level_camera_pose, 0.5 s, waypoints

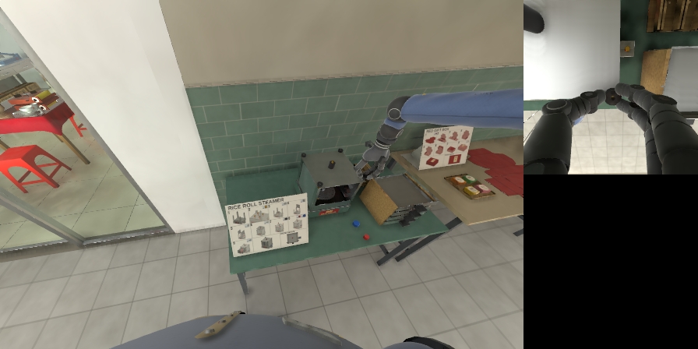R 527 647 631, 0 100 0, 100 0 9, 14, tips 0 -19 175, 15 16 176, -15 20 177. Base. Camera 975, 0 71 70, 100 0 0
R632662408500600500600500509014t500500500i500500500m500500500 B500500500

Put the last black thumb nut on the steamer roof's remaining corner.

R632662408499600500600501508000t500522490i500485494m500480492 B500501500
